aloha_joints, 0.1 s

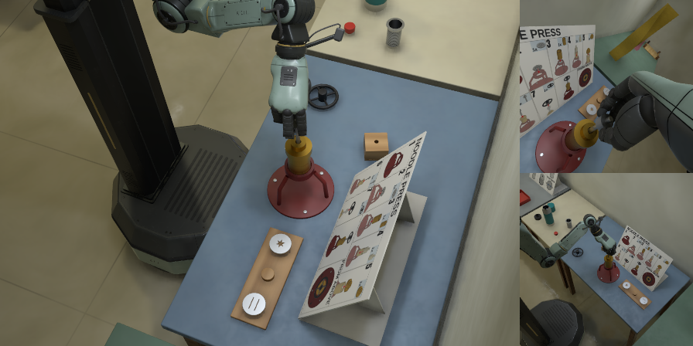R joints 7 9 109 -35 -101 57, 548 -162 284, 0 0 -100, 25 -97 0, 16, tips 13 38 148, 32 72 150, 7 74 150, -14 52 67. Torso joints 827. Base. Camera 903 -930 1388, -29 47 -84, 91 41 -8
[0.115, 0.159, 1.903, -0.607, -1.756, 0.991, 0.14, 0.013, 0.038, 0.148, 0.032, 0.072, 0.150, 0.007, 0.074, 0.150, -0.014, 0.052, 0.067, 0.827, 0.000, 0.000, 0.000]

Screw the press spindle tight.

[0.119, 0.154, 1.912, -0.598, -1.745, 0.967, 0.03, 0.012, 0.038, 0.148, 0.032, 0.071, 0.150, 0.007, 0.075, 0.150, -0.014, 0.052, 0.067, 0.827, 0.000, 0.000, 0.000]
